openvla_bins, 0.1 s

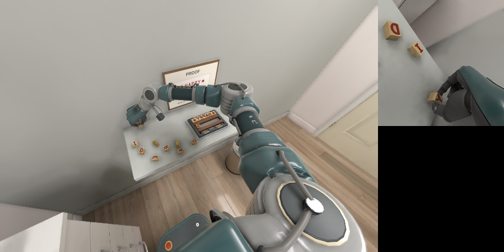R -261 -11 663, -17 37 91, -85 40 -33, 6, tips 15 32 125, 16 61 126, 7 44 73, -10 40 65, -21 39 59. Camera 1381, 0 -64 -77

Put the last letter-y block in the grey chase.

129 124 123 128 130 131 0 128 128 128 128 128 128 128 128 127 128 128 127 128 128 127
